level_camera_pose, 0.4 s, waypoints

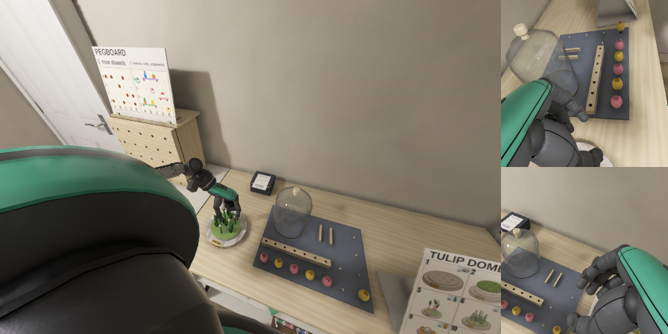R 400 237 117, -40 91 12, 29 1 96, 30, tips 15 24 125, 21 69 126, 4 70 125, -12 70 122, -28 72 109. L -79 517 361, 4 93 -36, -99 -1 -14, 22, tips 15 -21 125, 15 -73 126, 6 -44 74, -10 -41 66, -22 -39 60. Base. Head 42 38. Camera 717, 0 62 79, 100 0 0
R600559279460591512529501596030t500500500i500500500m500500500r500500500l500500500 L480629340504593464401499486022t500500500i500500500m500500500r500500500l500500500 B500500500 E500500

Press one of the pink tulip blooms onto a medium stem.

R600559280460591512529501596030m500499500 L509654328503597474401499486022i499500500r500499500
